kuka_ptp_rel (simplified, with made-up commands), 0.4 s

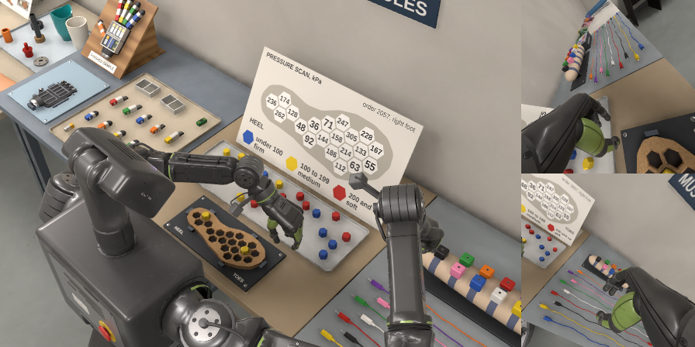R joints 108 72 -78 111 -91 94 -139, 424 -333 359, -18 3 -98, 98 -2 -18, 38, tips 15 21 124, 24 73 125, 6 73 125, -10 40 66, -21 39 59. L joints 54 29 -68 94 71 -59 -19, 464 16 57, -1 0 -100, -28 96 0, 20, tips 15 -23 125, 15 -71 125, 6 -44 74, -10 -40 66, -21 -39 59. Torso joints 467. Base. Camera -285 -708 1373, 48 51 -71, 70 -71 -4

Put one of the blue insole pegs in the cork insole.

R: PTP_REL {A1 0.06, A2 -0.04, A3 0.03, A4 0.12, A5 0.01, A6 0.08, A7 0.15}
R: GRIP(37.6)
L: PTP_REL {A1 5.23, A2 -15.47, A3 0.07, A4 -23.60, A5 7.93, A6 -2.55, A7 -18.07}
L: GRIP(19.5)
